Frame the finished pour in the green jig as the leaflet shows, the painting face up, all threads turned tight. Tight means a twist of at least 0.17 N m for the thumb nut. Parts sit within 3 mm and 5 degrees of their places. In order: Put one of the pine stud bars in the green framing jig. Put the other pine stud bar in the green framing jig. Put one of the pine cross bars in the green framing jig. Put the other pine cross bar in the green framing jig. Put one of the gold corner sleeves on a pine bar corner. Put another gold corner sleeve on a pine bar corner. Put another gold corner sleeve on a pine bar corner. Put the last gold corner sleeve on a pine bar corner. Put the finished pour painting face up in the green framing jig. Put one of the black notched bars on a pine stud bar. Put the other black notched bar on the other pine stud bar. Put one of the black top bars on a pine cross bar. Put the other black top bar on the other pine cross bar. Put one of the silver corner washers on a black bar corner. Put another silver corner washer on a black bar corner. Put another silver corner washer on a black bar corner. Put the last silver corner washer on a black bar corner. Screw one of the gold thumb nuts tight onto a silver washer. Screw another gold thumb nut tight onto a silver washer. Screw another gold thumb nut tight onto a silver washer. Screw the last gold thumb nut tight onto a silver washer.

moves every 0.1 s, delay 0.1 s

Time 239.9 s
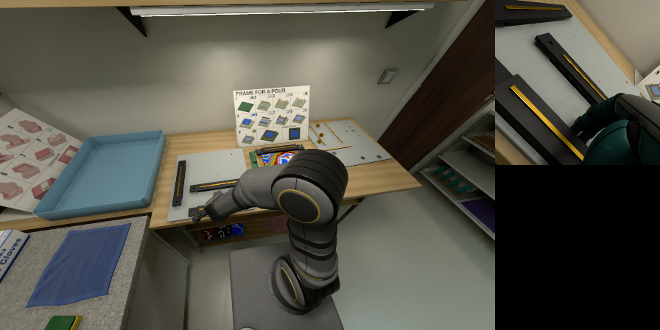C548 R471654336500600500485500599034t513515605i518562605m503562606e522546288 E491549

Rt501507500i499493499m500496499
Rt501509499i499492499
Rt501511499i500492499m501496499
Rt501513497m501497499
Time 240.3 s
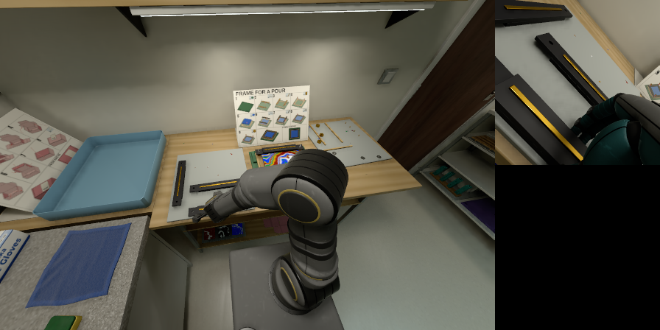C548 R471654336500600500485500599032t513515605i517560605m503560605e522546288 E491549

hold
hold
R500494501
R500488501t499502500i500500499m499500500
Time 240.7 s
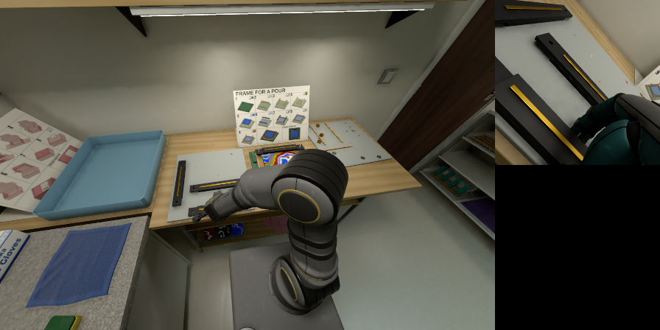C548 R471654335500600500485500599031t514516605i518560606m504561605e522546288 E491549

R501482501i500499499
R501482500t499504499i500499498m498500500
R501486501t499506499i500497498
Rt500508499i500496499m499499500
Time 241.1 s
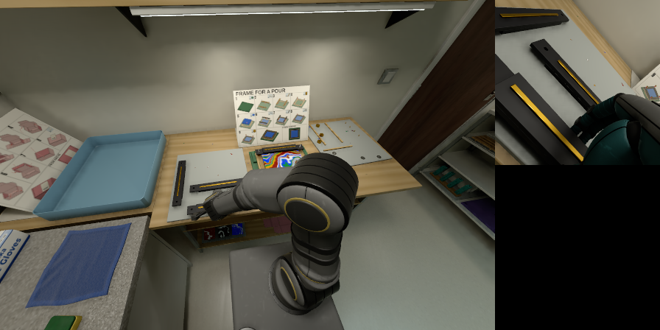C548 R471649336500600500485500599033t513516605i518561605m503562605e524544283 E491549

Rt500509499i500494500m500498500
hold
hold
hold
